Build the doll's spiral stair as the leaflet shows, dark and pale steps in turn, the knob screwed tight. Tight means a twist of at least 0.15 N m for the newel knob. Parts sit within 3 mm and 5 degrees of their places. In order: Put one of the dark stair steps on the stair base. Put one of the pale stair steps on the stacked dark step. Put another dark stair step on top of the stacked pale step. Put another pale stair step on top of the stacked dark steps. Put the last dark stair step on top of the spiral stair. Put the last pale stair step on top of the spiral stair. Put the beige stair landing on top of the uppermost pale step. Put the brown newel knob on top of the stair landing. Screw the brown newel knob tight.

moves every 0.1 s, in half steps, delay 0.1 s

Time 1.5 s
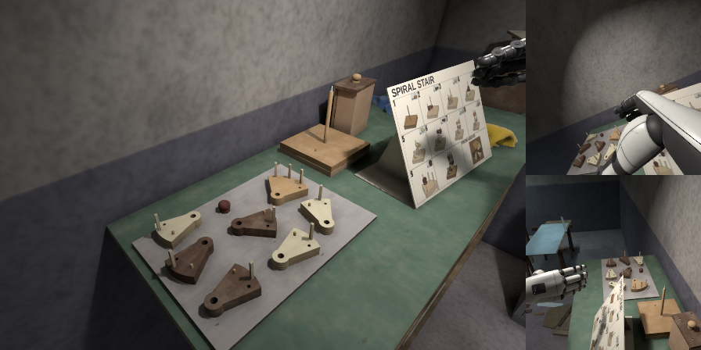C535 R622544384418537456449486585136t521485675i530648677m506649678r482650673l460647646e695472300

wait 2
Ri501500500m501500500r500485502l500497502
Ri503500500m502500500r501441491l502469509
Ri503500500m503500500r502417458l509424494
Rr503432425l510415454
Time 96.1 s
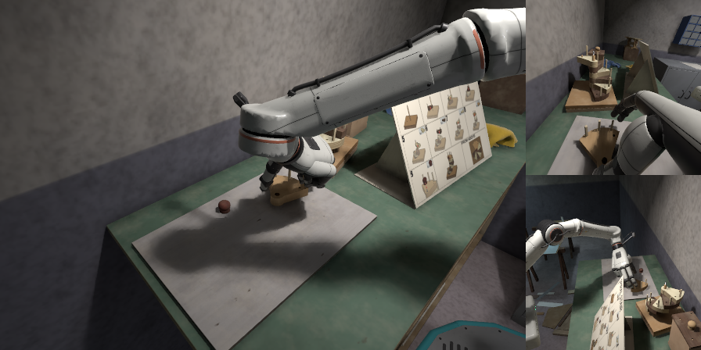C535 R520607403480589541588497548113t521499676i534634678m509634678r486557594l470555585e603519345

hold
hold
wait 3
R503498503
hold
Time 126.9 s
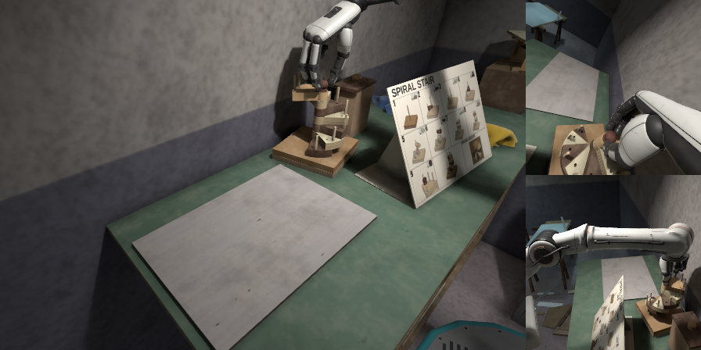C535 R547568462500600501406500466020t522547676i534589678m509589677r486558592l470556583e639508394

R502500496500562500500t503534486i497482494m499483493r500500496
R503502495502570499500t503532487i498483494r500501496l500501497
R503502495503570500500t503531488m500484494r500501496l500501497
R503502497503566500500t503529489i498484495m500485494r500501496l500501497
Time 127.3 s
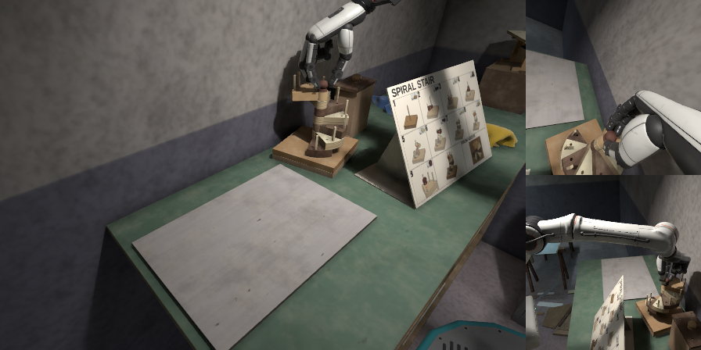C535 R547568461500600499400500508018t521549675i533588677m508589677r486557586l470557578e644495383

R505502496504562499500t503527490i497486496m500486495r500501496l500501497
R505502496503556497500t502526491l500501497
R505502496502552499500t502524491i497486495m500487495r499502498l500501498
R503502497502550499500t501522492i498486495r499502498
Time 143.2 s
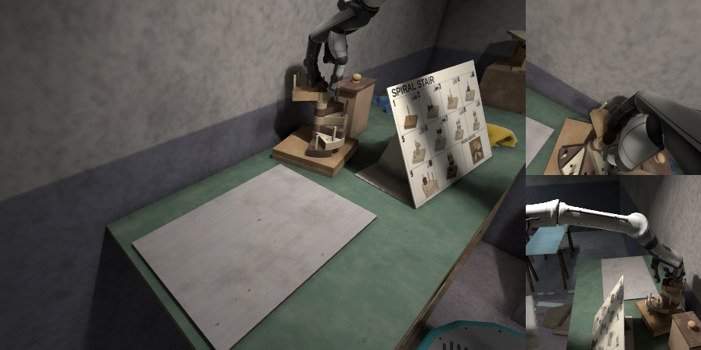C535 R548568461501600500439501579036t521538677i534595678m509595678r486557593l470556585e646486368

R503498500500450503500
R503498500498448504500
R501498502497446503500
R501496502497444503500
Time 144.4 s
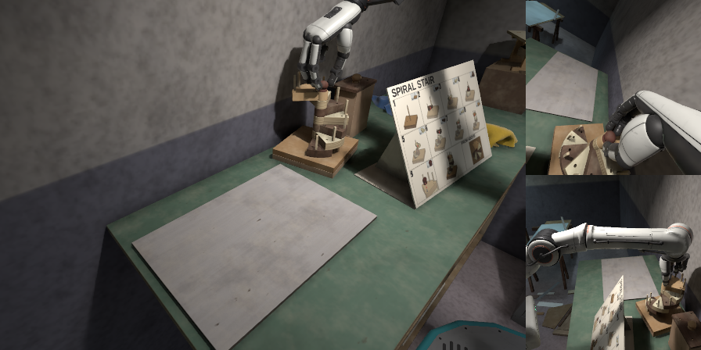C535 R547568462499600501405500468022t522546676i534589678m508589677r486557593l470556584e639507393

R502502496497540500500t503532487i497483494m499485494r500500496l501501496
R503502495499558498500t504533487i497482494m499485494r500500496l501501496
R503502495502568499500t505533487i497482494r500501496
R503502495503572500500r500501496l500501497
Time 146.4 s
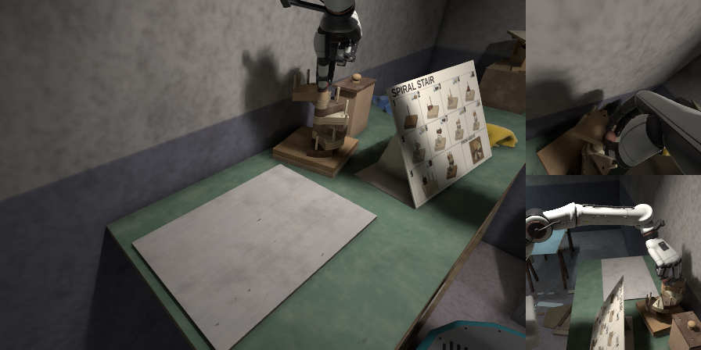C535 R547568461499600500533500594018t522548676i534588678m508587677r485561580l469559572e630496370

R503500500499548498500t500499500i500501500m500501500
R503500500497526497500i500502500m500502500
R504500499497498497500t501499499i500503500m500503500
R504500499499468498500i500503500m500503500
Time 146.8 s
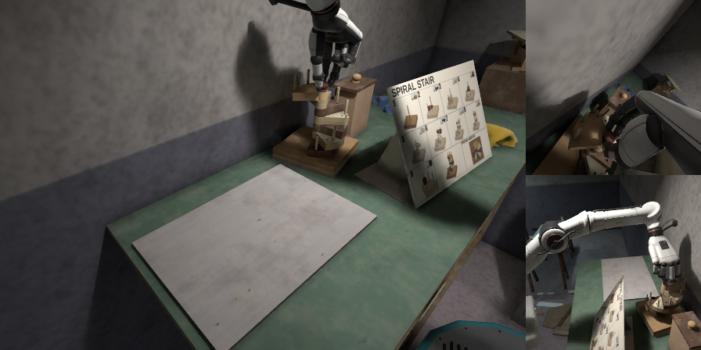C535 R546568461499600500558501581023t521545676i534590678m508589677r485561580l469559572e619510375

R506496498500448500500t500494500i500505500m500505500r500499502l500499502
R505496496500436500500t499492501r500500505l501497507
R505496496501428502500m501503501r500498506l501498505
R503496497500418503500t500498501r501495506l502497505
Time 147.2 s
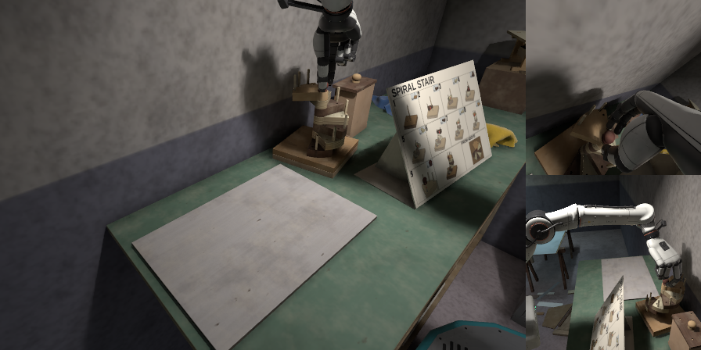C535 R547568461501600499528500596033t522540676i534595678m508594677r485560582l469558575e628498371

R503494497498414504500r501497506l501498504
R504496499500422506500r500498505l501498504
R506496500500432506500
R506496500501438504500r500500503l500500502
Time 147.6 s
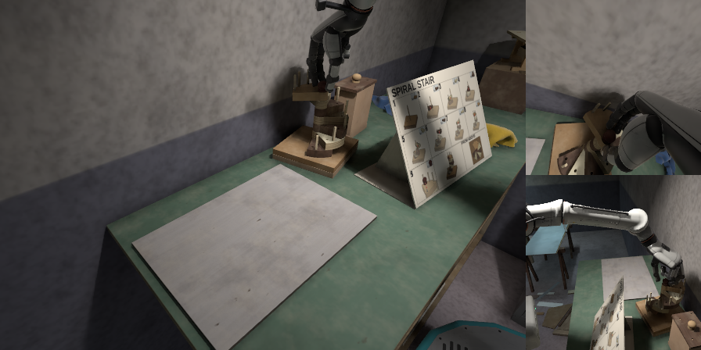C535 R547568461502600499463501593036t522538677i534595678m509595678r486556591l470554582e642488368

R504496502501444504500
R503496500498448504500r500501502l500501502
R503498500498450504500
R503498500498450504500
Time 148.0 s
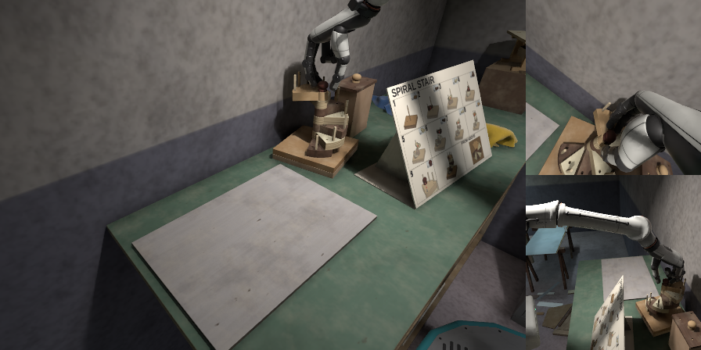C535 R548568461502600500428501569036t522538677i534595678m509595678r486557593l469555584e647486369

R503498500497448503500
R501496502497444503500
R501496502498442504500
R501498502498440504500
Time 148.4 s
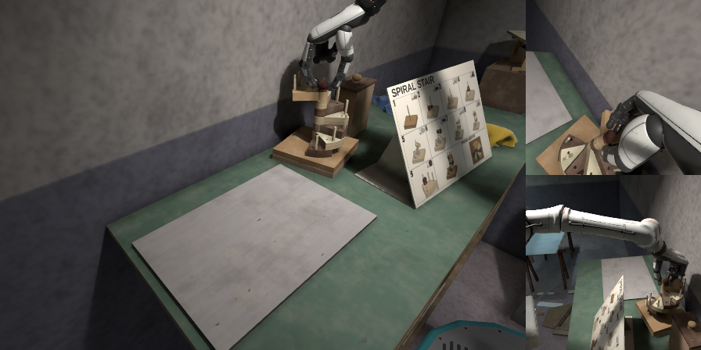C535 R548568461501600501406501535036t522538677i534595678m509595678r486557594l469555584e647489375

R501498502497434503500
R501498502496430501500
R500500500496432501500
R502502499496444501500
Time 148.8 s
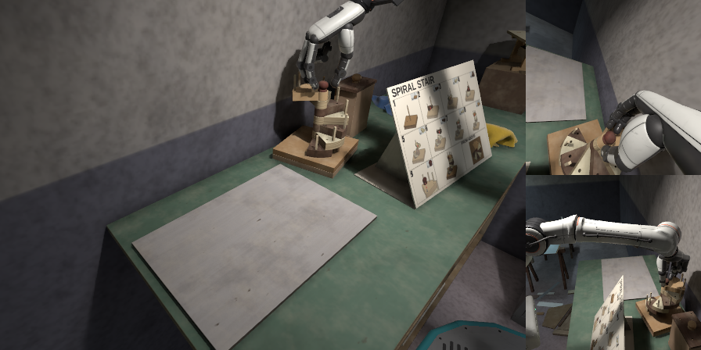C535 R547568462500600501401500485036t522538677i534595678m509595678r486557594l469555584e643498386

R502502499497470500500
R502500499497490500500
hold
hold
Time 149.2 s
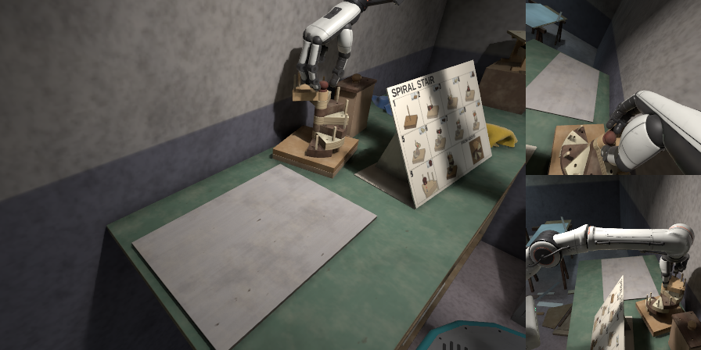C535 R547568462500600501406500466036t522538677i534595678m509595678r486557594l469555584e638509394

hold
Rt500505500i499496500m500496500
Rt500506500i499495500m500495500
Rt500506500i500495500m500495500
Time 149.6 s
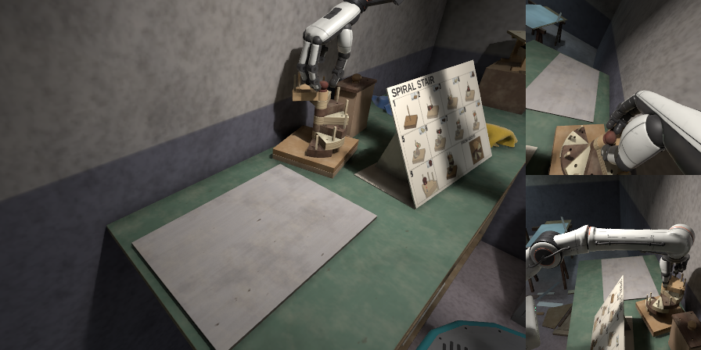C535 R547568462500600500406500466031t522541677i534593678m509593678r486557594l469555584e638509395

Rt500505500i500495500m500495500
Rt500502500i500498500m500499500
Rt501514495i499494498m499493497r500500498l501501498
Rt502525491i498489496m499488495r500500496l501501496
Rr500500496
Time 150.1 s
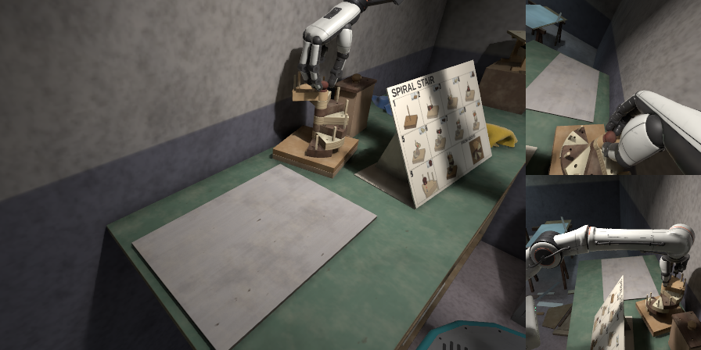C535 R547568462500600500406500466023t522545677i534589678m509590678r486557594l469555584e638509395

Rt501519494i499491497m500490496r500500496l501501496
Rr500500496l501501497
Rr500500496l501501497
Ri498492498r500501496l500501497
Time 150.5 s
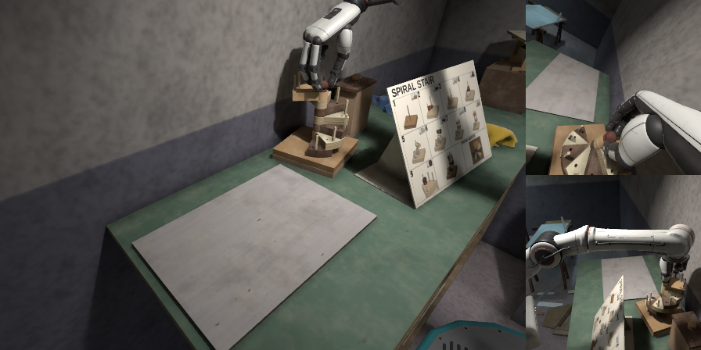C535 R547568462500600500406500466020t522547676i534587677m509589678r486557588l470557579e638509395

hold
Rr499501496l500501497
Rt501518495m500491497r499501496l500501497
hold
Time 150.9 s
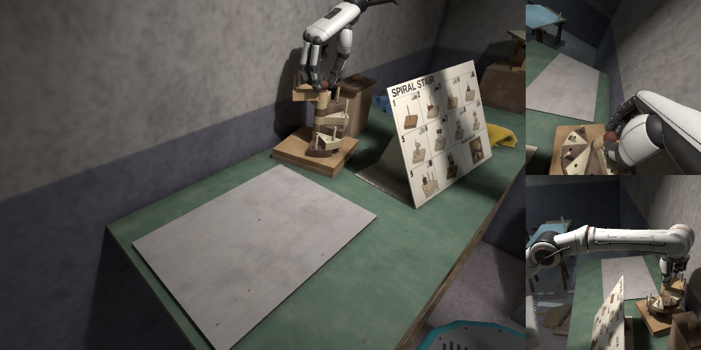C535 R547568462500600500406500466020t522547676i533587678m509589678r486558584l470558576e638509395

R500498497t500517495i499493498r500502498l500501498
Rt500516495m499492497
Rt500515496i499494498r500502499
hold
Rt500517495i499493498
R502498496500516500500t500514496i499495498m500493497r499501499
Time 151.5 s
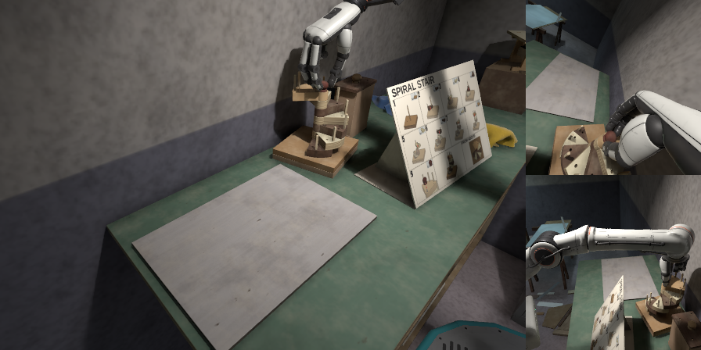C535 R547568462500600500406500466020t522546676i533587678m508589678r486560580l469560572e638509395

R502498496500540500500t500516495i499494498
R502498496503558500500t501518494i499493498m500491496
R502498496503568500500t502521493i499492497m500489495
R503498495503570500500t502522492i498491497
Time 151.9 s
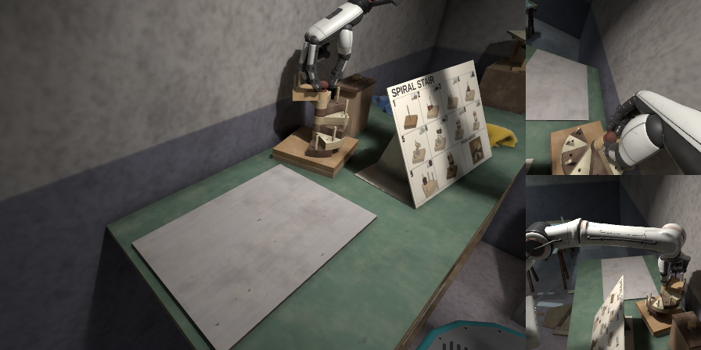C535 R547568462500600499401500485020t521547676i533587677m508589678r485561579l469560572e642500388

R503498495503568500500
R503498495503562500500t502524492i498489497m500487495
R502498496503556500500t502525491i498487496m500485494
R502498496504554499500t502526491
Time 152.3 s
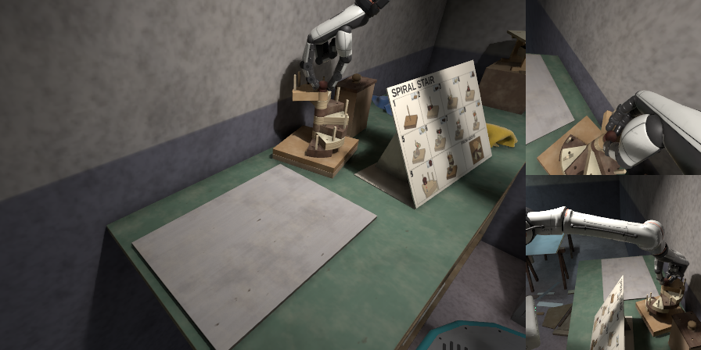C535 R547568461500600499408501540019t521548676i533588677m509590678r485561579l469560572e647489376

R503498495503552497500t502525491m499485494
R505498496502550499500
R503498497502550499500t502524492
R503498497503554497500
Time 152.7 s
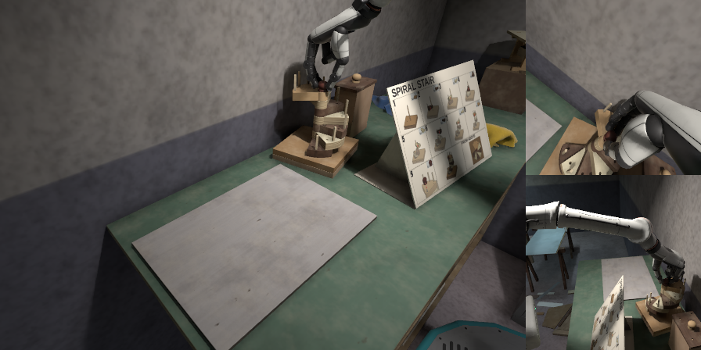C535 R547568461499600499431500572019t521548676i534588677m509590678r485561579l469560572e647486370

R502498496503558497500
R503498497502562496500t502523492i498488496
R503498497502572496500
R502496499502582496500t501522492m500486494
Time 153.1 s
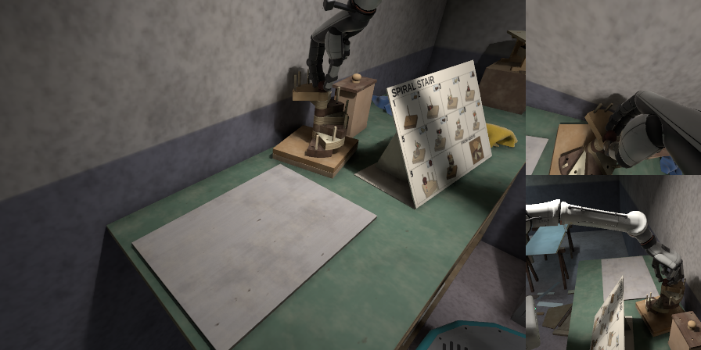C535 R547568461499600499468500595019t522548676i534588678m509589678r485561579l469560572e643487367

R502496499502584496500
R502496499502580496500
R503496500500572497500t500512496i499493498m499492497
R501496502500564497500t500501500i500499500m500499500
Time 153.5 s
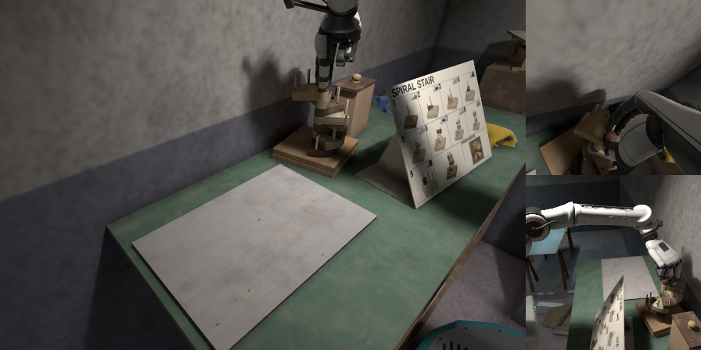C535 R547568461499600500527500596019t522548676i534588677m509589678r485561579l469560572e630497370

R503496500500548497500t500499500i500501500m500501500
R503498497499524496500t500499500i500502500m500502500
R503500497497498497500t500499500i500503500m500502500
R504500499499468498500t500498500i500503500m500503500
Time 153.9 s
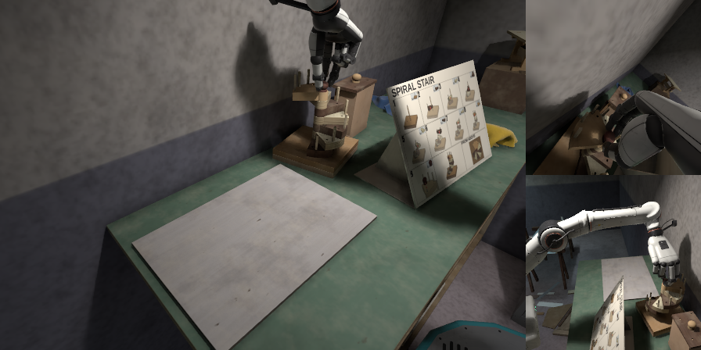C535 R546568461499600501559500581023t522546676i534590678m509591678r485561579l469560572e619510375

R506496498500446500500t500494500i499505500m500505500r500499502l500499502
R506494498500434500500t500493500m500503500r500497509l501497507
R504496499498426501500i500502500r500499507l501498505
R504498499500420503500t499498500r500499504l501498508
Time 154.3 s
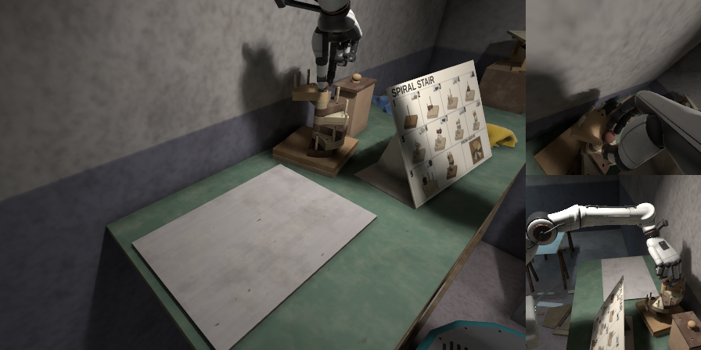C535 R547568461501600500528500596034t522540676i534595678m509595678r485559583l469558575e628498371

R505496496501414504500r501497505l501499506
R505496496500422506500r501497505l501499505
R504496499498430504500r500499504
R504498502498438504500r500501502l500500501
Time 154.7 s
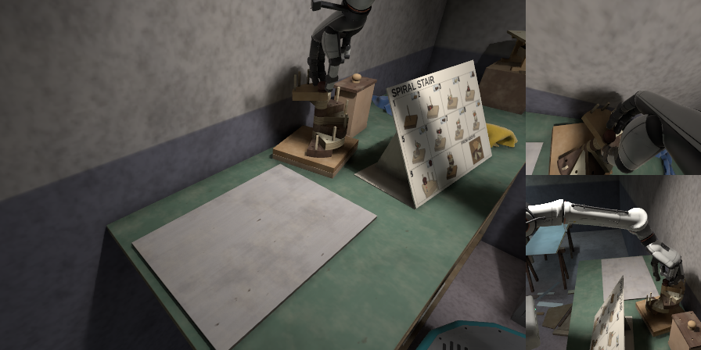C535 R547568460502600500469501595036t521538676i534595678m509595678r486556591l470556583e642488367

R504496502500444506500r500501502
R504494502500448506500r500501502
R506496500500450503500
R504498502500448503500
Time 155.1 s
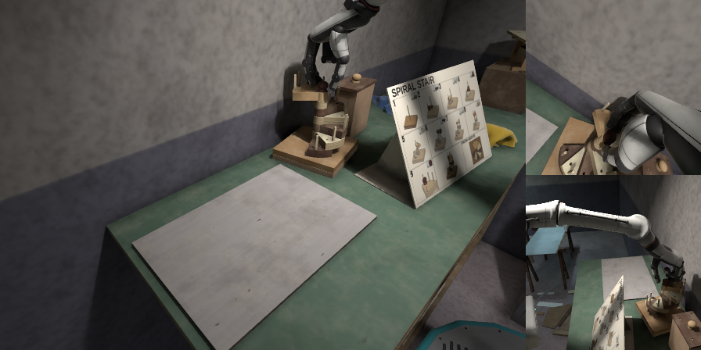C535 R547568461501600500431501573036t521538676i534595678m509595678r486557593l469556584e647486369

R503500500498446504500
R503498503498446504500
R503496503498444504500
R501498502497440503500t500504500i500496500m500495500
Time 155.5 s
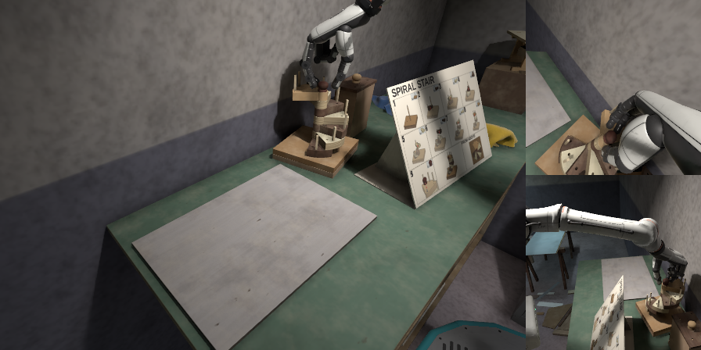C535 R548568461501600501411501545036t521538676i534595678m509595678r486557594l469556584e647488375

R501498502497432503500t500509500i500491500
R501500502497428503500t500504500i500496500m500495500
R501500502496432501500t500503500i500495500m500500499
R501502502497444500500i499499500m500499500
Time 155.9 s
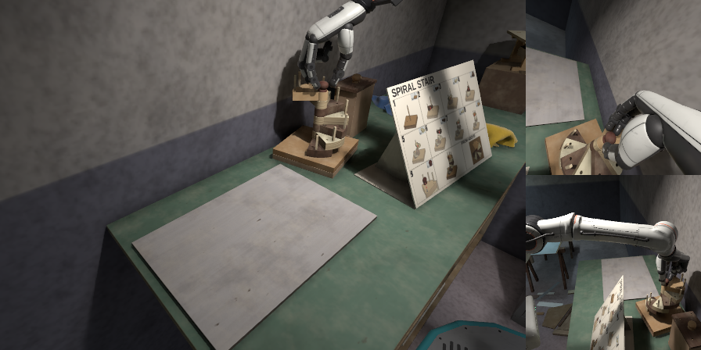C535 R547567461500600501400500492024t521545676i534589678m509591678r486557594l469556584e643498386

R503504500497470500500t502516495i498492498m500492497r500500497l501500498
R503502497497496500500t503531489i497485495m499484494r500500496l501501496
R503502497497526500500t504536485i497482493m499483492r500500496
R503502497500550500500t503533487i498483494m499484493r500500496l501501496
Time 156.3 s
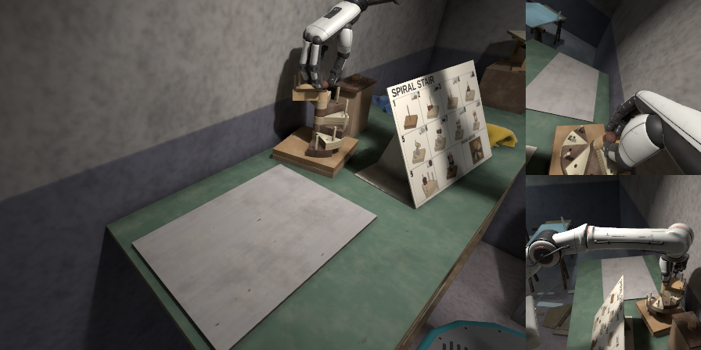C535 R547568462500600500405500468019t522547676i533587678m509589677r486557591l470556582e639508394

R502502496502564499500r500500496l501501497
R502502496502570499500t504530489i498485495r499500496l500501497
R505502496503570500500t505529489i497487495m500485494r499501496l500501497
R505502496503566500500t505525491i497489496m500487495r500501496l500501497
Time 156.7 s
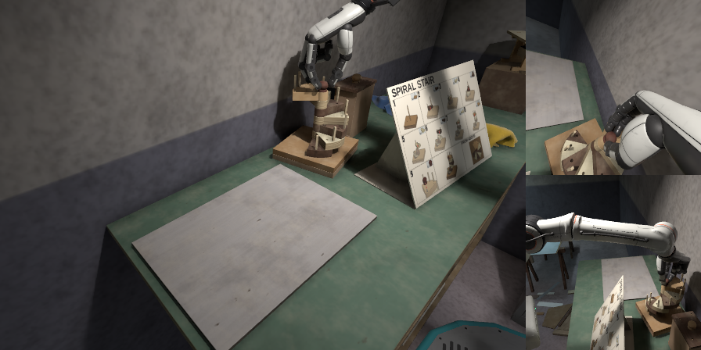C535 R547568461500600499401501511017t520548675i534585677m508588677r486557586l470558578e644495383

R505502496503560500500t504523492m500488495r500501496l500501497
R505502496503554497500t504521493i498489497m499488496r500501497l500501497
R505502496503550497500r499501497
R505502496503550497500r499502498
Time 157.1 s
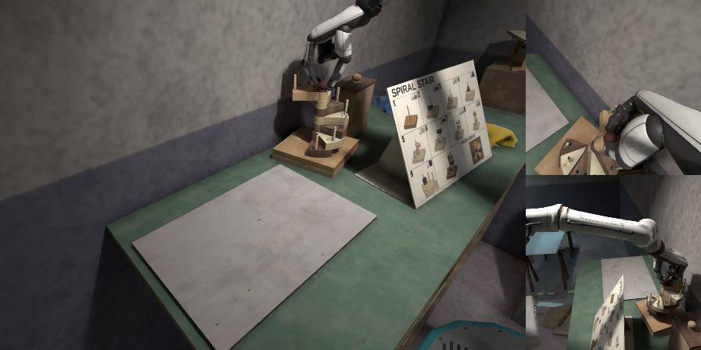C535 R547568461499600499413500550018t520548675i534586677m509589677r486558582l469559574e647487373

R505502496502550499500t503520494l500500499
R505502496500552497500t502519494r500502499
R505502496502556496500t502518494m500488495
R503504497502560496500t502517494i497488496
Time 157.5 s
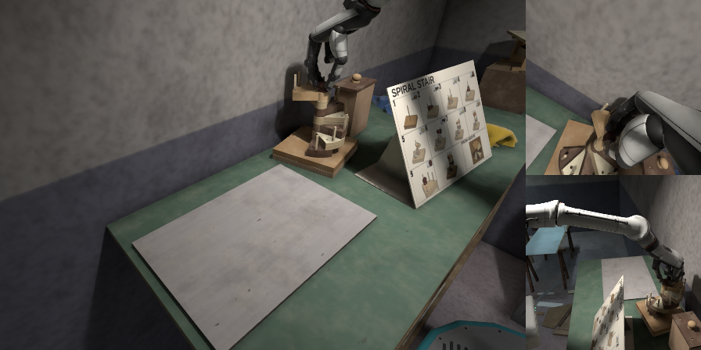C535 R547568461498600499438500579018t521549675i534587678m508589678r485560580l469560572e647486368

R503502497502568496500t502516495i497489496m500489496
R503502497502578496500
R503502497502584496500
R502502499500582497500
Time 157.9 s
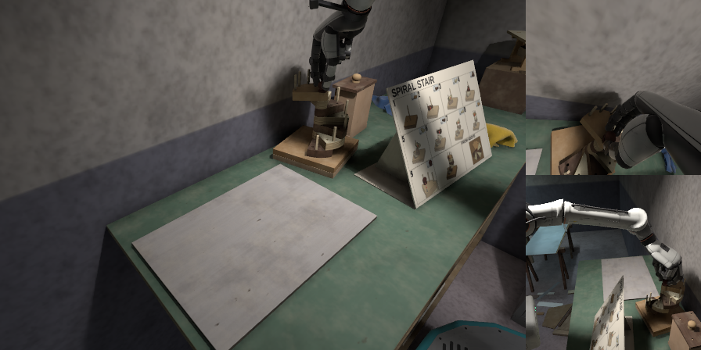C535 R547568461498600500489500599018t522548676i534587678m509589677r486561579l469560572e639489367

R502502499499576496500t501514496i498491497m500492497
R503500497499566496500t500505499i499497499m500497499
R502500499499558496500t499500500i500501500m500501500
R503500497497536497500t500499500i500501500m500502500
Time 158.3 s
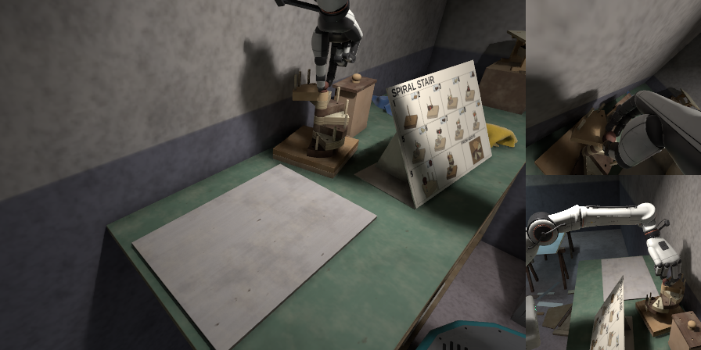C535 R546568461498600501545500589019t522547676i534587678m509588678r486561579l469560572e625502372

R503502497497514497500t500499500i500502500m500502500
Rt501498500i500502500m500502500
Rt500495500i500505500m500505500r500499501l500499501
Rt500493500i499506500r500500505l501498505
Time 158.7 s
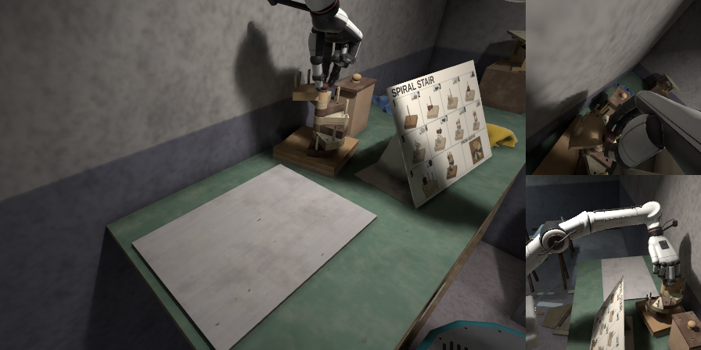C535 R547568461500600500559500581024t522545676i534590678m509591678r486561579l469560572e619511376

Rt499494500r500498505l501498504
Ri500501500r500497509l501498507
Rr500499506l500500505
Rr500500505l500500504
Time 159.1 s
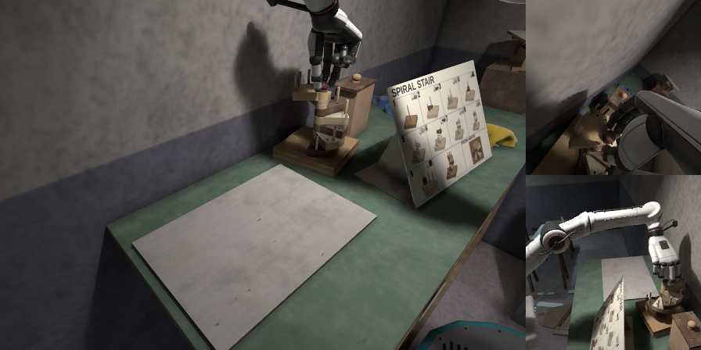C535 R547568461500600500559500581036t522538676i533596678m509595678r486558586l469557577e619511376

R504500502r500500503l501500502
Rr500500503l501500502
Rr500500503l501500502
Rr500499502l500499502
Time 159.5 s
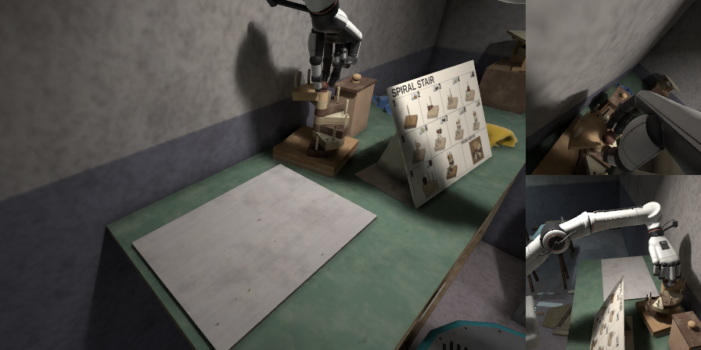C535 R547569461500600500559500581036t521538676i534595678m509595678r486558592l469557582e619511376

Rr500499501
R502496499501490502500
R503496497501468502500l501500501
R505494496500448500500
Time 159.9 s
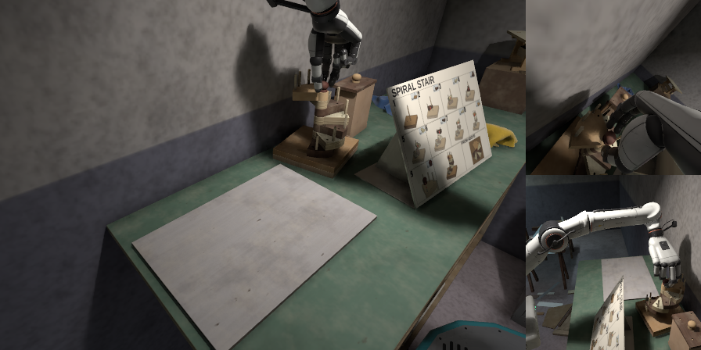C535 R546569461500600500554500584036t521538676i534595678m509595678r486557594l469556584e620510375

R505494496498436501500
R503496497500428503500
R503496497500420503500
R503496497500416503500
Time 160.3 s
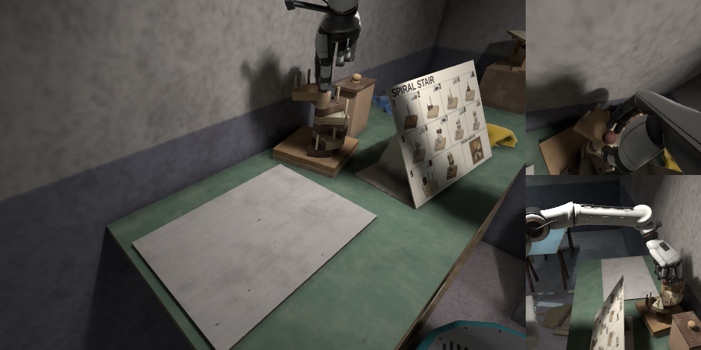C535 R547568461501600499514501599036t521538676i534595678m509595678r486557594l470556585e632495370

R504496499501420504500
R506494500500428506500
R504494499500438506500
R504496502500444506500
